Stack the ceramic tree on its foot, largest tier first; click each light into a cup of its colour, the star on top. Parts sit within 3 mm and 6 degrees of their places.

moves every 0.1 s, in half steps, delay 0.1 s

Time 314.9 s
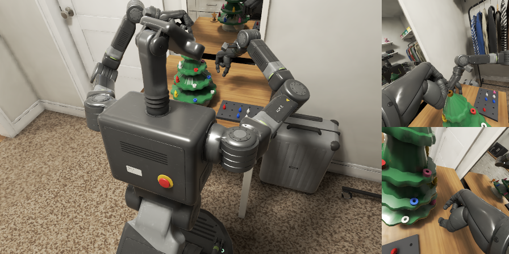C544 R531667508485598491446499584014t515527624i515567626m507544575r490540566l478539560e581642424 L495614502556581485421547460000t521456580i518452625m506456574r490460566l478461560e401648488

R557512401500496500500
R555514400500496500500
R553514401
R554516399498496499500e552508405
R553514401
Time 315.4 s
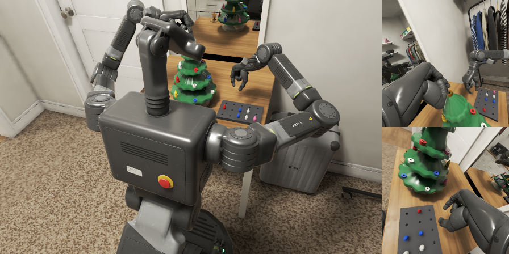C544 R544670486486599491444499583014t515527624i515567626m507544575r490540566l478539560e594647405 L495614502556581485421547460000t521456580i518452625m506456574r490460566l478461560e401648488

R554516399497496501500
R550520406499496502500
R546528413
R534536434
R523540456498498499500
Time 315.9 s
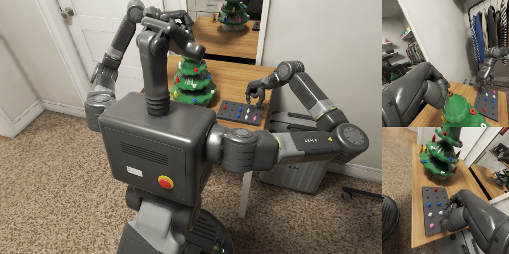C544 R557676462486599491442499582014t515527624i515567626m507544575r490540566l478539560e603648379 L495614502556581485421547460000t521456580i518452625m506456574r490460566l478461560e401648488

R511536476
R503528490
R500516496
hold
R498498499
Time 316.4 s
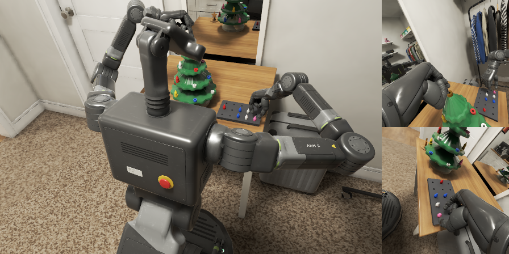C544 R559684457486598490442500581014t515527624i515567626m507544575r490540566l478539560e604649371 L495614502556581485421547460000t521456580i518452625m506456574r490460566l478461560e401648488

hold
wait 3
R497496501
hold
hold
hold
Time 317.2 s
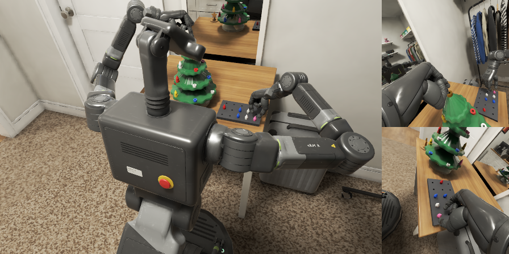C544 R559684458486598490442500581014t515527624i515567626m507544575r490540566l478539560e604649372 L495614502556581485421547460000t521456580i518452625m506456574r490460566l478461560e401648488

R498512496t500504500i500494500 L492496498
R496524495 L486496496
R496526495i501494500 L489502496
R499518497t500503500i501494500 L495510497
Rt500503500i501494500 L498512499
R500502500t500503500i501494500 L498512499
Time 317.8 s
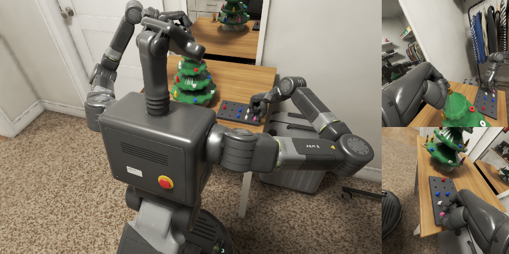C544 R558688457486598490441500581006t515531624i516560626m507544575r490540566l478539560e604651371 L494615501556581485421547460000t521456580i518452625m506456574r490460566l478461560e400648488

Rt500504500i500495500 L497512498
Rt500503499i500495498m499500499 L497512498
Rt501508498i502490496m500500497r500500498l501500498 L498510496
R498498499t501513496i503486494r500500497 L498514496
R498492499t501514495m500500497l501500497 Li500502499
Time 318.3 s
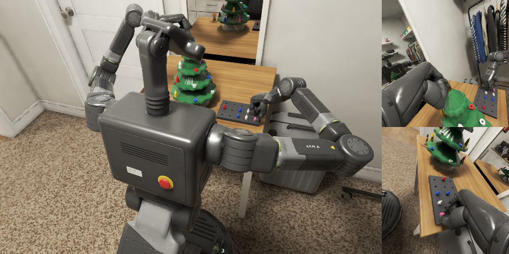C544 R559689457486598490442500581003t515532624i517555625m506544573r490540565l479539559e604651371 L493618501557581486422548460000t521456580i517450625m506456574r490460566l478461560e398651487

R498482499t502516495i502487495m500500497r500500497l501500497 Li500504499
R499472502t502515495m500500497r500500497 Li500503499
R498466503m500500497l500500498 Li499503499
R490452513500502500500m500500497r500500497l500500498e501482522 Li500504499
R482440524500504500500
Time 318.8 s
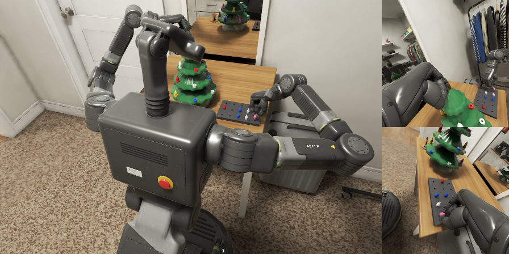C544 R558683458486599490442500581001t515533624i517555625m506544568r490540561l479539555e604649373 L493618501557581486422548460000t521456580i516448626m506456574r490460566l478461560e398651486

R470430540500506500500t503514496m500500497r500501497l500501498 L502514501i501506498
R460428553500508500500 Li501507498
R454428564500510500500m500500497l500501498 Li501507498
R451434569500510500500m500501498r500501498
R448436569500512500500 Li501507497
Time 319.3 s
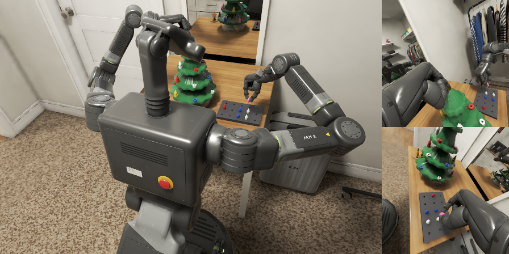C544 R551668468485598491446500584002t515533624i517555625m506544565r490541558l479540552e602645387 L493618501558581486422549460000t521456580i517450625m506456574r490460566l478461560e398651486

R447434571500512500500
R450434570500512500500t503515495m500500499r499502499l500501499 Li501508497
R450436570503512499500e459454578
R448436569503512499500
R448434569502512501500
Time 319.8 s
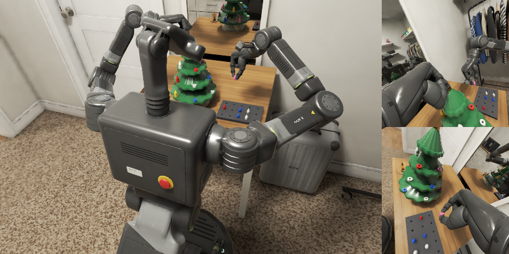C544 R538652487484598492455500589002t515533624i517555625m506545563r490543556l478541551e593637409 L493618501558580486422549460000t521456580i517453624m506456574r490460566l478461560e398651486

R447436568500512500500
R446440566501512498500
R442450557501510498500 L501514498500502504500
R442464545
R445482528502504501500
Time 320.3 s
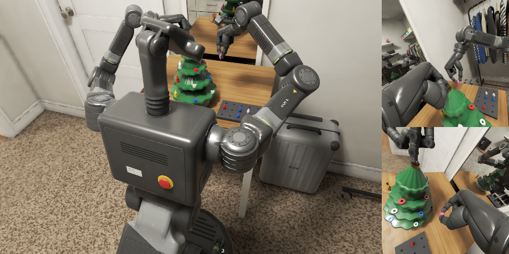C544 R524637504484598493464501593002t515533624i517555625m506545563r490543556l478541551e578625426 L493618501557581486422549461000t521456580i517453624m506456574r490460566l478461560e398651486

R454496512502504501500 Li500505498
R466504499
R477506496t504515495i501487495
R489504496e501496498 Li500504498
Re500494500 L501514498
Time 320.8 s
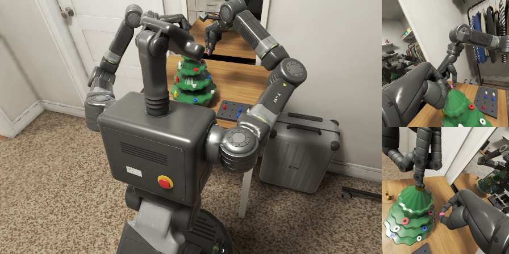C544 R513635508483598494467500594002t515533624i517555625m506545563r490543556l478541551e572623432 L493618501557581486422549461000t521456580i517453624m506456574r490460566l478461560e398651486

hold
hold
hold
hold
hold
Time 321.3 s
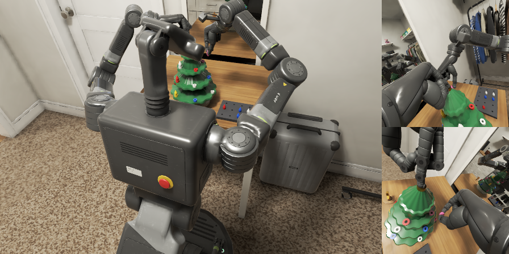C544 R513636508483598494467500594002t518534624i516555625m506545562r490543556l478541551e572622431 L493618501557581486422549461000t521456580i517453624m506456574r490460566l478461560e398651486

Rt500514495 Li500503498
hold
R502500497
Li500502499
hold
Li500501499
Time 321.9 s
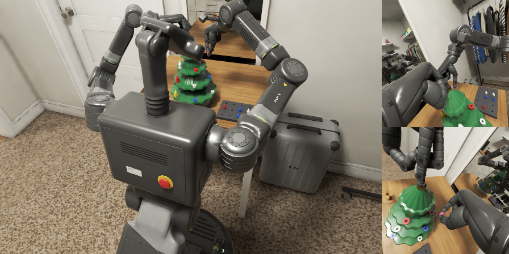C544 R513636508483598494467500594002t517534624i516555625m506545562r490543556l478541551e572623431 L493618501557581485422548461000t521456580i517452624m506456574r490460566l478461560e398651486

Li500501499
R497498498 Li500500499
R486500496497500498500 Li499499500
R475502495492500498500
R471504495492500498500 Li499498500
R473506494494500499500
R482508494494500499500t499514495 Li499498500
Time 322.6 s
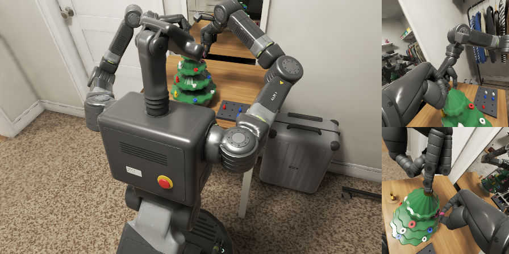C544 R508637507485598490467504594002t517534624i516555625m506545562r490543556l478541551e569622433 L492618501557581485422548461000t521456580i517451625m506456574r490460566l478461560e398651486

R490510497
R497510498 Li499498500
R501512498 Li499498500
R501512498 Li499498500
R501514498 Li499497500
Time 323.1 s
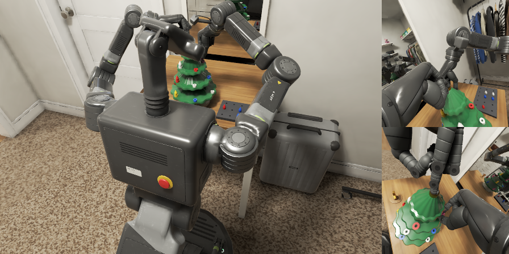C544 R506640506485598488467507594002t515534624i516556625m506545562r490543556l478541551e568622434 L492618501557581485422548461000t521456580i517451625m506456574r490460566l478461560e398651486

R501516498 Li499497500
R503520499 Li499497500
R503518499
Li499498500
Li499498500
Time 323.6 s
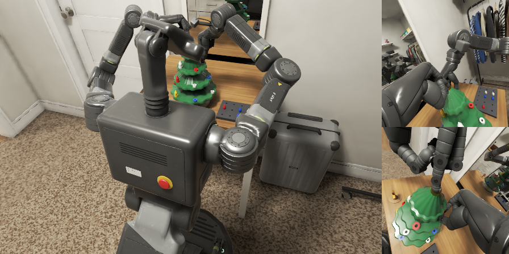C544 R506641506485598488467506594002t516533624i516555625m506545562r490543556l478541551e568624434 L492618501557581485422548461000t521456580i517449625m506456574r490460566l478461560e398651486

R501510498 Li499498500
Rt501511497i502490496 Li499498500
R499504497t500504499i500496499 Li499498500
R499500497t500499500i500501500 Li499498500
Rt500499500i500501500 Li499498500
R501498498t500498500i500502500 Li499498500
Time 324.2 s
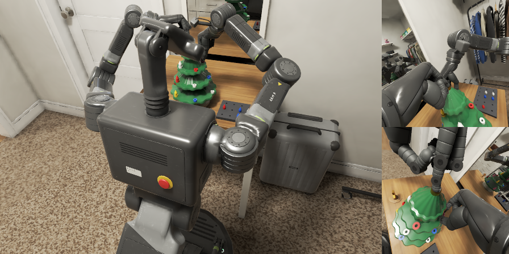C544 R506641506485598488467507594004t515532624i516557626m506545562r490543556l478541551e568624434 L492618501557581485422548461000t521456580i517449625m506456574r490460566l478461560e398651486

R511494502t500498500i500502500 Li499498500
R520486505t500494500i499507500m500500502r500499501l500499501
R536480505t500493500i499509499r500499502l501498503
R546480501t500496501i499507500m500499507r500498506l501498505
R554496490502502501500t500500501m500499504r500499504
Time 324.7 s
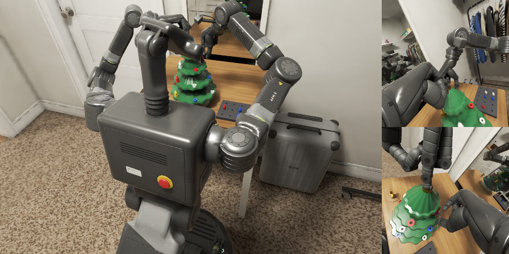C544 R511639507485598488467507594014t515526624i515564625m507545564r490542557l478540552e569623434 L492618501557581485422548461000t521456580i517450625m506456574r490460566l478461560e398651486

R561514475503502499500t500502500m500499507r500497504e551514465
R559536458503502499500m500500505r500498503l500501503
R557552445502502501500m500500505r500499503l500500504
R554564439502502501500
R551566435503504502500r500500502
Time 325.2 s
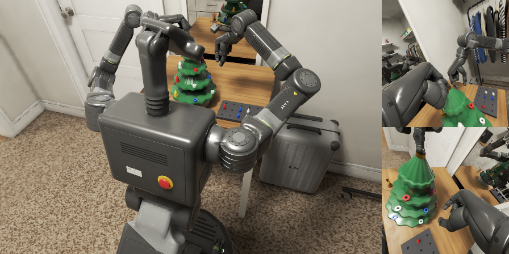C544 R527648497485598490469504595013t515527624i515567626m507543573r490539564l478539559e585631421 L492618501557581485422548461000t521456580i517450625m506456574r490460566l478461560e398651487

R549566436r500500502 Li499497500
R550570434502502501500r500501501 Li499497500
R549570436503502499500r500501501 Li499497500
R547570439503504499500e541532413 Li499497500
R541568445502502501500 Li499497500
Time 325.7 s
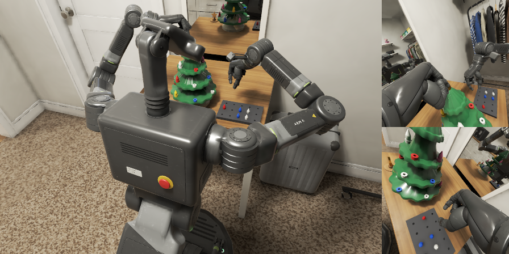C544 R538665482484599494471501596013t515527624i515567626m507543574r490540566l478539559e596641404 L493618501557581485422548461000t521456580i517450625m506456574r490460566l478461560e398651487

R535568451502502501500 Li499497500
R525564464 Li499497500
R516552477 Li499497500
R508540491500500500500 Li499497500
R502528497 Li499497500
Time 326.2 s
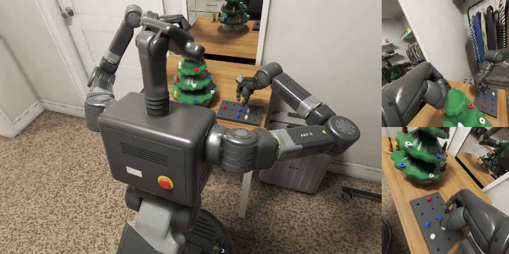C544 R545681473483599495472500596013t515527624i515567626m507543574r490540566l478539559e601649387 L493618501557581486422548461000t521456580i517449625m506456574r490460566l478461560e398651486

R501516498 Li499497500
Li499497500
Li499497500
Li499497500
R500500500t500501501i500496500 Li499497500
R499512502t499504500i500494500 Li499497500
R499524502t500504500 Li499497500
